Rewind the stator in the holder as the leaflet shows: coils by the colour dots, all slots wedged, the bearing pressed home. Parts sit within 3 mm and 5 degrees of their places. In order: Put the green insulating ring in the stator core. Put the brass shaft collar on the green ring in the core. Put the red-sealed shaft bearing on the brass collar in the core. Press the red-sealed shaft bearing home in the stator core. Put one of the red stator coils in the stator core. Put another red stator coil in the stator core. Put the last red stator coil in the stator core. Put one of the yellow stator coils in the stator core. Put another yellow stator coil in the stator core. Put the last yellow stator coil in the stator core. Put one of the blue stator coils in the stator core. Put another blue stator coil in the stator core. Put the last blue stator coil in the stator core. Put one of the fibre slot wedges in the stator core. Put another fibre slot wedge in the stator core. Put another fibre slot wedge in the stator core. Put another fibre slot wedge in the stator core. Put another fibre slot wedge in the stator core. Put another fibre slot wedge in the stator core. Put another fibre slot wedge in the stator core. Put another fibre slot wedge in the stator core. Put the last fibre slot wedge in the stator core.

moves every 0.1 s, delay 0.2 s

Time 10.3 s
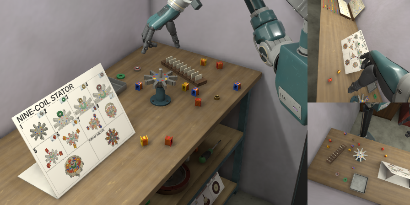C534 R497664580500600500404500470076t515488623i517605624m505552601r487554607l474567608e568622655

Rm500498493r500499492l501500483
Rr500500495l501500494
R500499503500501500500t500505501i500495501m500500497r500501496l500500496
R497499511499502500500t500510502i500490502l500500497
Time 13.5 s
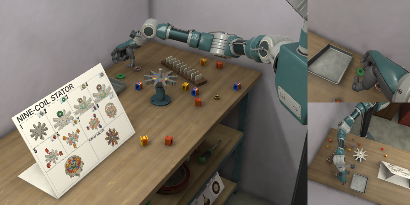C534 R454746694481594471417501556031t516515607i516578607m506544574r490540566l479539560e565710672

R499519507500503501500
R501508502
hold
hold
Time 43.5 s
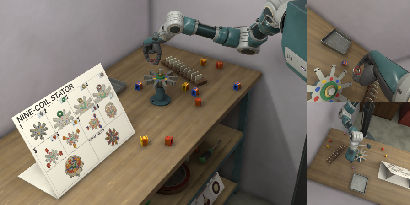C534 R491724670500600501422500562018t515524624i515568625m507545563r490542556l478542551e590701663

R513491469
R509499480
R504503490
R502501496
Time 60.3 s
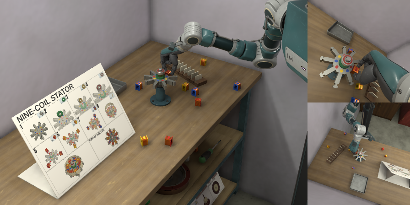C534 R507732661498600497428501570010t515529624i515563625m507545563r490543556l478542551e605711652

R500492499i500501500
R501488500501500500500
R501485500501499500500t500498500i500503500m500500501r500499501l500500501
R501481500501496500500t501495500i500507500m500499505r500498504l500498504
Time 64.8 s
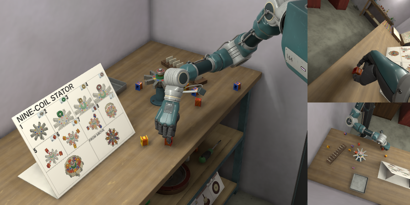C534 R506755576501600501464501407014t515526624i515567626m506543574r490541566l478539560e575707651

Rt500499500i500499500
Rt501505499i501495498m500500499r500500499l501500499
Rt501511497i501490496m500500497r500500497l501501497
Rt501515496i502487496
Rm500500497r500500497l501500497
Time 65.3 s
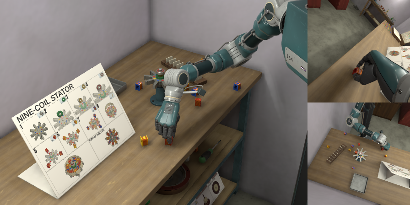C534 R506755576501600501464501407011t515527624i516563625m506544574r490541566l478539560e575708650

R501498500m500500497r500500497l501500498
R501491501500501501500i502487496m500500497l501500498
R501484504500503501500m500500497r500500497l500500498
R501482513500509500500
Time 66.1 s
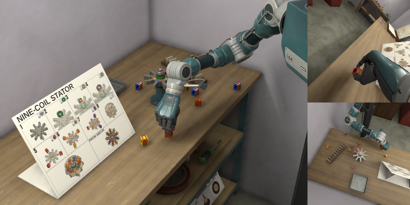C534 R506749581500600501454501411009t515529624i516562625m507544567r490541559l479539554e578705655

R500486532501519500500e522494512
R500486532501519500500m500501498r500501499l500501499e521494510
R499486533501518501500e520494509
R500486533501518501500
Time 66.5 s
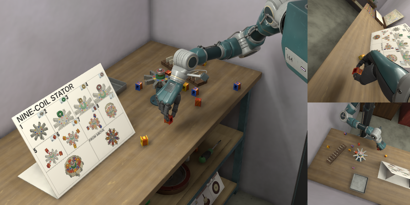C534 R506743595499600502432501427009t515529624i516562625m507544564r490541557l478540552e587702661

R500486532501519500500
R499486532501519500500
R499487532501518500500
R499488531501517500500
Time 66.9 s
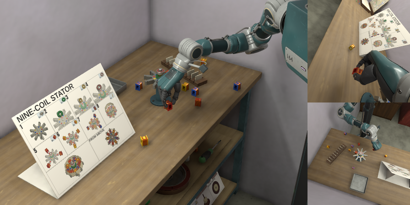C534 R505737609499600503415501448010t515529624i516562625m507545563r490542556l478541551e595700664

R499490528501516500500
R498495523501511500500
R498500517501506500500
R499501510
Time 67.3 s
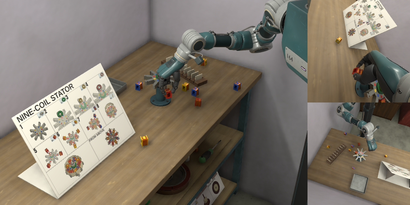C534 R505732623500600503404501471010t515529624i516562625m507545563r490542556l478541551e600700665

R500500503
hold
hold
R501499500500501501500
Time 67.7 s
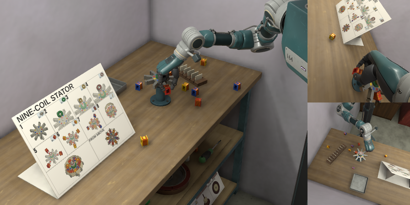C534 R504732628500600504403501476010t515529624i516562625m507545563r490542556l478541551e601699665

R500499502500502501500
R500500503500502501500
R500500503
R500500503
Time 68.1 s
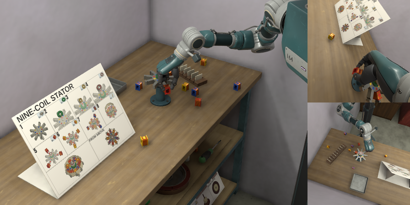C534 R504732628499600504402500478010t515529624i516562625m507545563r490542556l478541551e602700665

R500499504
R500499504t502513497r499501499l500501500
R499500505
R499500505
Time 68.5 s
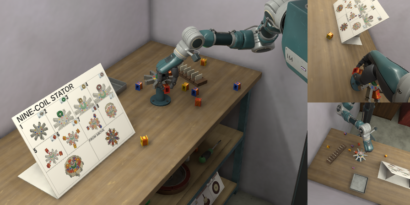C534 R503732630499600504402500478010t515529624i516562625m507545563r490542556l478541551e602699665

R499499505
R499499504
R499499504
R499499505
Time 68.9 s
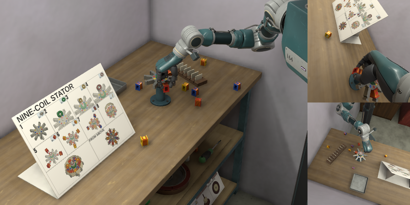C534 R503732632499600504402500478010t516529624i516562625m507545563r489543556l478542551e603699665

R499499505
R499500505
R499500504
R499499504
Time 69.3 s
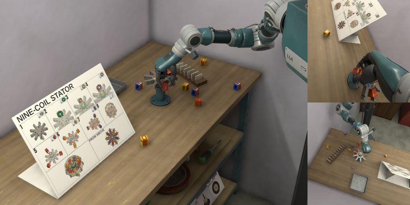C534 R502732635499600504402500478010t516529624i516562625m507545563r489543556l478542551e602698666

R500499504
R500500504
R500500503
R500499502
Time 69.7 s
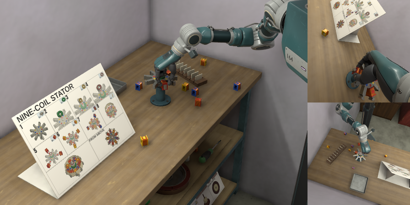C534 R502732637499600504402500478010t516529624i516562625m507545563r489543556l478542551e603697666

R500499502
hold
hold
R500499500t501510497i501490497
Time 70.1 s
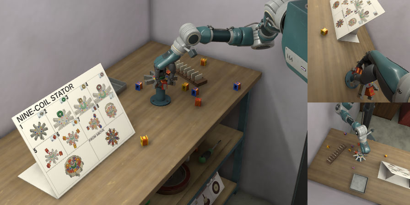C534 R501732638499600504402500478010t516529624i516562625m507545563r489543556l478542551e603697667

R500499501t500503499i500497499
R500498501t500499500i500501500
R500497501t500499500
R500495500t500499500i500502500
R501492499
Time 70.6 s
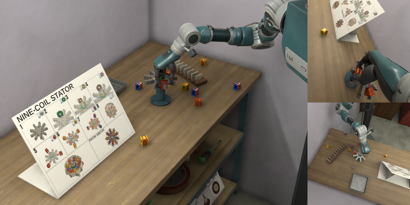C534 R501732638499600504402500478012t516527624i516563625m507545563r489543556l478542551e602697667

R501488499
R502486499500499500500t500497500i500503500m500500501r500499501l500500501
R505486499500496500500t499495500i499507500m500499505r500498504l501498503
R511487500500493500500t499496500m500499506r500499503l501498506
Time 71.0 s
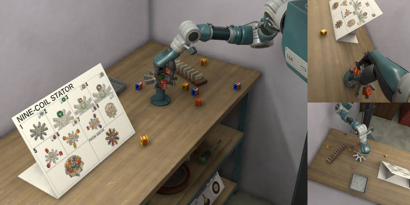C534 R501729639499600504402500478013t516526624i516565625m507545563r489543556l478542551e602696668

R518488501500488500500m500500506r500499506l501499503
R523488502499484500500m500500506l501498503
R527490502499483500500m500500505r500500504l501499503
R528492502499482499500m500500502r500500502l501499503
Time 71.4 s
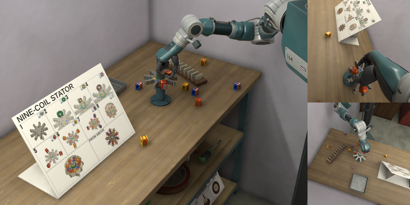C534 R505724639499600504405500469020t515522624i515571625m507544569r490541560l478540555e605693670

R529496502500482499500m500500502r500500502
R528499502500482499500l500500501
R527506502500482500500r500500501l500500501
R524512502500482499500r500499501
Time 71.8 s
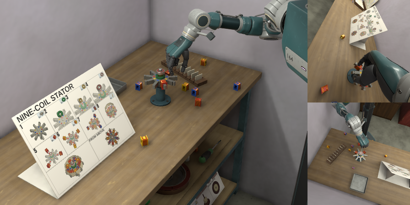C534 R516721640498600502416500445021t515522624i515572625m507544573r490541564l479539559e614689671

R521518502499482499500
R517522501499481499500
R515525501500481499500
R513526501501482499500
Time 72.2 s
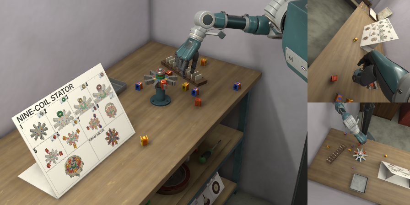C534 R526725641499600501433500426021t515522624i515572625m507544574r490540566l479539560e621688670

R512526501500482499500
R511526500500482500500
R510525500500483500500
R509523500500485499500
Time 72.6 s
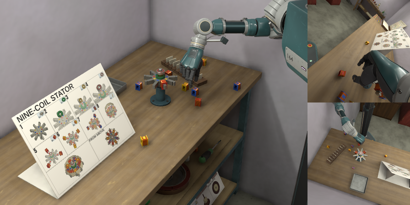C534 R532736642500600501455501411021t515522624i515572625m507544574r490540566l479539560e621688670

R506521500500489499500
R503518499501494500500
R502511499
hold
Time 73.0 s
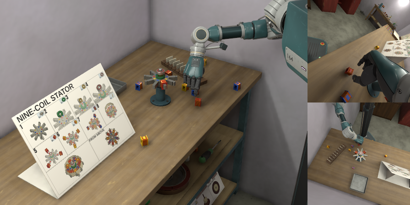C534 R535745642500600501474501403021t515522624i515572625m507544574r490540566l479539560e618689671

R501500499500500500500
hold
R500501499
R500507499
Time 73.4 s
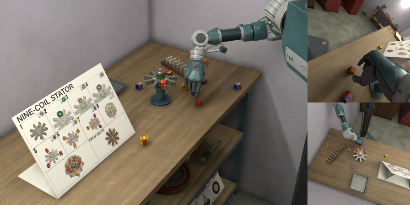C534 R536749642500600501477501403021t515522624i515572625m507544574r490540566l479539560e618689670

R500514499t500502500i500497500
R500515499t500505500i500495500
R500513499
R501507499t500504500i500495500
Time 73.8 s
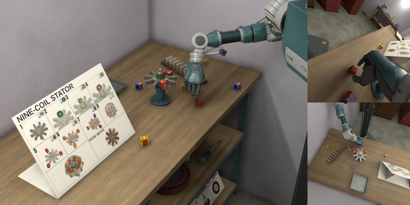C534 R536753642500600501477501403019t515523624i515570625m507544574r490540566l479539560e618690670

Rt499504500i500495500
Ri500495500
Rt500504500i501495500
Rt501503499i501496499
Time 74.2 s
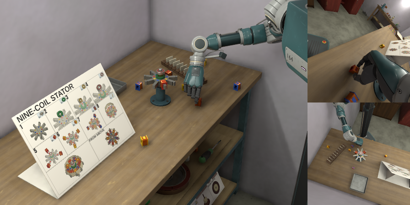C534 R536755642500600501477501403011t515528624i515565626m507544574r490540566l479539560e617691669

Rt501508498i501492497m500500498r500501498l500501498
Rt502513496i502487495m500500497r500500497l501500497
Rt501514496i502487496m500500497r500500497l501501497
R500498499t501514496m500500497r500500497l501501497
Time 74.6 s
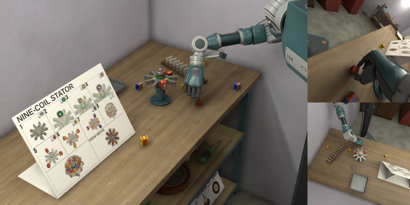C534 R536755642500600501477501403010t515529624i515563625m507544573r490540565l478539558e617691669

R499491497m500500497r500500497
R496482492i502487496m500500497r500500497l500500498
R491474481500500499500m500500497r500501497l500500498
R486469470
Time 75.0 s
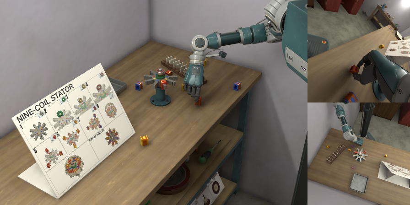C534 R536753641500600501477501403009t515530624i516563625m507544569r490540561l479540555e617691669

R481467463m500500497r500501497l500501498
R477468461499501499500
R470471465m500500497r500501498l500501498
R462475473
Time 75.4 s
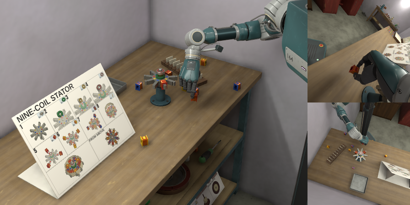C534 R529740629501600501477502403009t515530624i516563625m507544566r490541558l478541552e611689672

R454482485
R448489496500500499500m500501499r500501499
R446495505
R446498510
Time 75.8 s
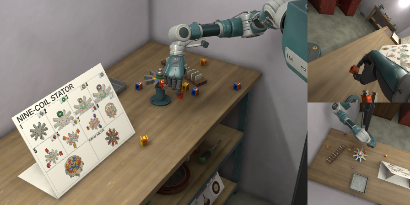C534 R512732620502600501477501403009t515530624i516563625m507544563r490542556l478541551e592687673

R447499512499501500500
R447498514
R450498520
R456498528
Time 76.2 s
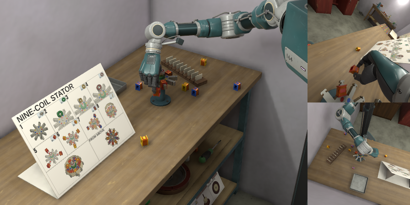C534 R489731625504600500476501403009t515530624i516563625m507545563r490543556l478541551e571686668

R469498539
R481498548500501500500
R493499551t503513497
R501500546
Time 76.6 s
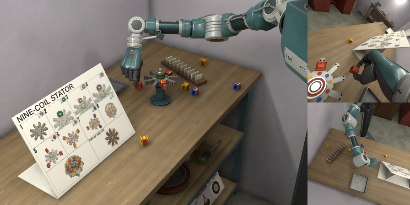C534 R473731638505600499476500403009t515530624i516563625m507545563r490543556l478541551e555685660

R507502532
R510503517
R509502506
hold
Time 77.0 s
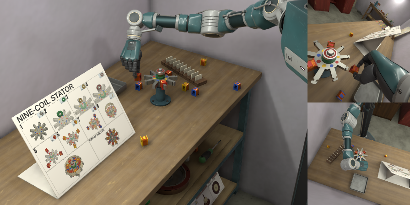C534 R473732655505600499475500403009t517530624i516563625m507545563r490543556l478541551e552680661

Rt500513496
hold
hold
hold
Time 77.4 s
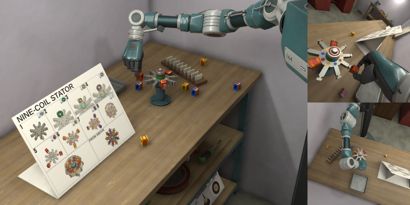C534 R474732656505600499475500403009t516530624i516563625m507545563r490543556l478541551e553680662

hold
R503498499
hold
hold
R502499499
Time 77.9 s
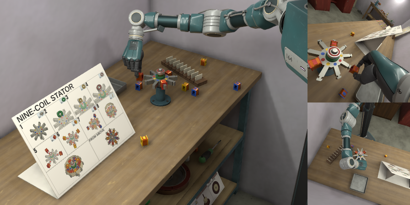C534 R475732656505600499475500403009t516530624i516563625m507545563r490543556l478541551e554680662

hold
R503499499
R504499499500499501500
R506499499
R506499498
R507499498
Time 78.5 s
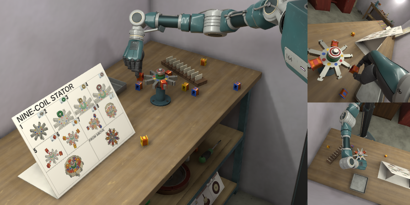C534 R475732656504600499476500403009t516530624i516563625m507545563r490543556l478541551e554680662

R507499498
R507499498
R507499498
R508499497
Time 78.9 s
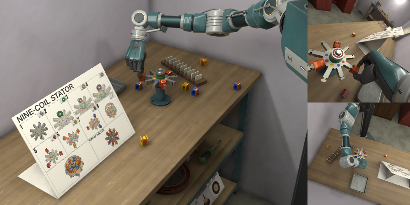C534 R477732656504600499476500403009t516530624i516563625m507545563r490543556l478541551e557681664

R508499497
R507499498
R507499498
R507499497
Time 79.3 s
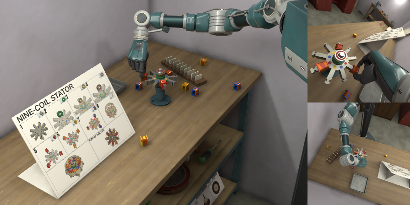C534 R480732655504600499476500403009t515530624i516563625m507545563r490543556l478541551e560681666

R508499497
R508499498
R507499498
R507499498
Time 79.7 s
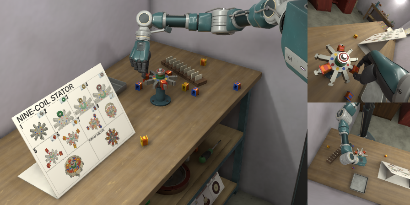C534 R482732654504600499476500403009t515530624i516563625m507545563r490543556l478541551e562681667

R506499498
R506499498
R505499498
R505499498
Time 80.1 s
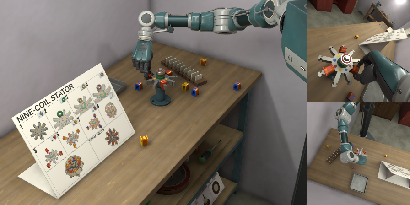C534 R484732654504600499476500403009t515530624i516563625m507545563r490543556l478541551e565681668

R505499498
hold
R503499499
hold
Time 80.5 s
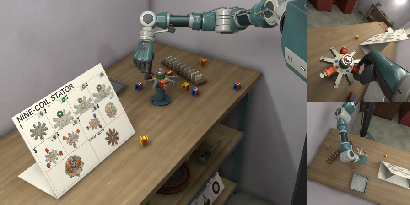C534 R485732653504600499476500403009t515530624i516563625m507545563r490543556l478541551e566681669

hold
Rt502507498i501493498
R503498499t501500500i500499500
Rt500499500i500501500
R503497499t500499500i500502500
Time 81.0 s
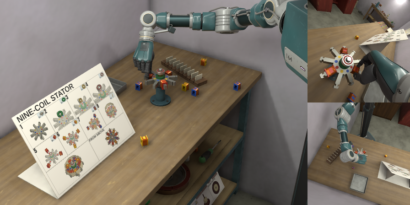C534 R485732653504600499476500403010t515529624i515563625m507545563r490543556l478541551e567681669

R502495499t500499500
R501492500
R501488500e498492503
R501485498t500498500i500502500
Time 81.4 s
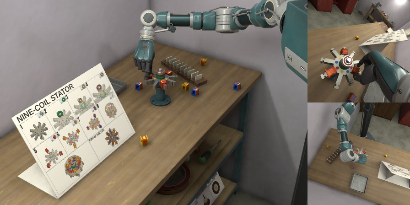C534 R486731653504600499476500403013t515527624i515565625m507545563r490543556l478541551e567681670

R502487489500498500500t500495500i500506500m500499504r500500503l500500502
R502491478500496500500m499499506r500499504l500499503
R501495464500494501500m499500506r500498507l501498506
R500498454500492501500m500500506
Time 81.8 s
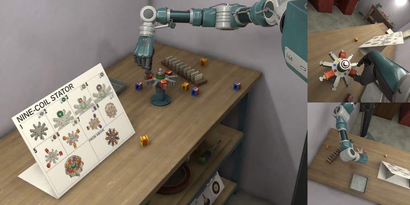C534 R486726651504600499478500402018t514524624i515569625m507544565r490542557l478541552e567678671

R501499448500490501500m500500505r500500503l500500503
R501499447500490501500m500499504r500500502l500500502
R501499447500490501500m500500502r500500502l500500502
R501501448500490500500
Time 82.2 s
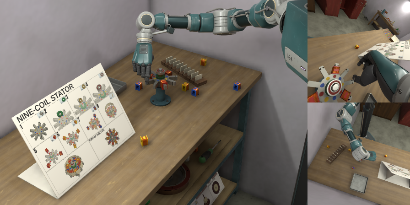C534 R485725632503600500490501401020t514522624i515571625m506544572r490541563l478540557e563682667

R501504448500490501500m500500501r500500502
R501508448500490501500
R501513449500490501500
R501519451499490501500
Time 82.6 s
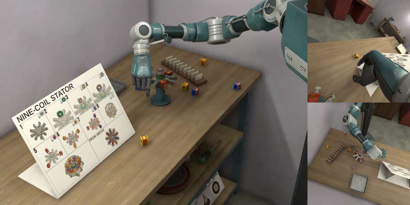C534 R485727610502600501504501400020t514522624i515572625m506543574r490541566l478540559e557687659

R501524454499491501500
R501528457500491501500
R501529461500491501500
R501528465500492501500
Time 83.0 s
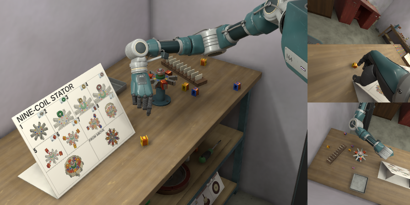C534 R484735590501600501518501402020t514522624i515572625m506543574r490541566l478540559e550694647

R501524476500494501500
R501519487
R501511495
hold
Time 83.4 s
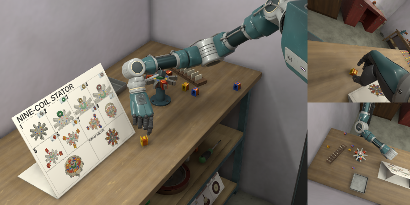C534 R484747578500600501529501404020t514522624i515572625m506543574r490541566l478540559e546698636

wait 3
R501500500
hold
R500500500
R501499500
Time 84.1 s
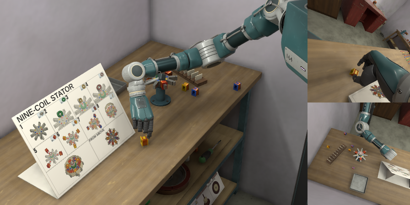C534 R484749577500600501528501404020t514522624i515572625m506543574r490541566l478540559e546699634

hold
hold
R501507500
R501514500t501503500i500498500
